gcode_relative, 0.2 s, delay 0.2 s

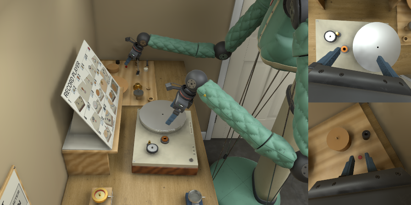R 903 -272 873, 53 1 -85, 3 -100 0, 32. L 510 335 1009, 42 0 -91, 0 -100 0, 110. Base. Camera 411 1253 1790, 15 -77 -62, -98 -22 4

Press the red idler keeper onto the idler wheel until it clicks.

T1 G91 G1 X0.8 Y0.2 Z-8.5
T2 G91 G1 X0.3 Y0.0 Z-0.2
